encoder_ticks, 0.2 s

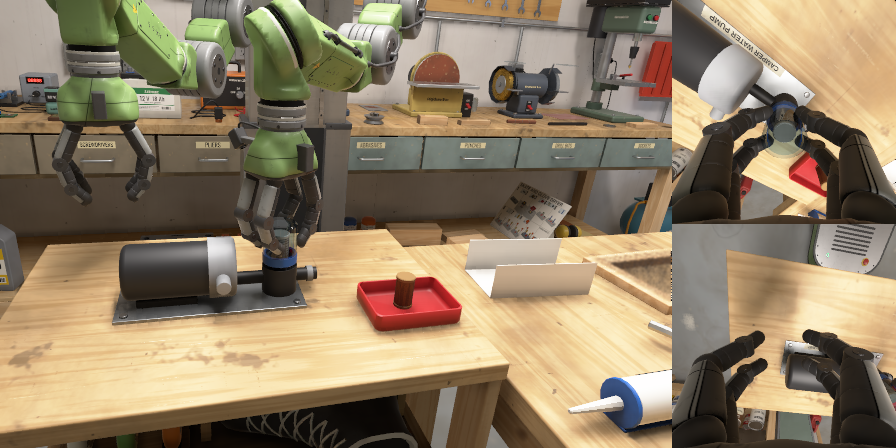R joints 24 -11 60 70 105 165 -20, 449 -366 127, 0 0 -100, -18 98 0, 41, tips 18 -29 147, 18 29 147, -18 29 146, -18 -29 147. L joints -37 41 11 50 135 126 118, 539 -146 83, 0 1 -100, -59 81 0, 23, tips 20 19 145, 18 -20 146, -18 -20 146, -18 21 146. Torso joints 810. Base. Camera 1134 -247 348, -89 27 -37, 26 96 6
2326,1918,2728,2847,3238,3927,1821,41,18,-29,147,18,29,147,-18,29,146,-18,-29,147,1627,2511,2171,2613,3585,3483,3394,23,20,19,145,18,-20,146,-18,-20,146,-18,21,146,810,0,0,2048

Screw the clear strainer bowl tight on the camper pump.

2326,1917,2728,2847,3238,3927,1821,42,18,-29,147,18,29,147,-18,28,147,-18,-29,147,1626,2498,2201,2591,3590,3475,3071,8,18,-11,128,18,25,117,-18,25,118,-18,-24,117,810,0,0,2048
